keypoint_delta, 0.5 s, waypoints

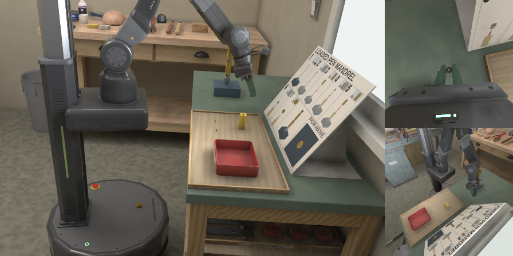R 264 451 1254, 39 92 -7, -17 0 -99, 15. Camera 1346, 3 44 90, 100 -6 0

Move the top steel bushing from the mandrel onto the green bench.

R499516500498500486503500515
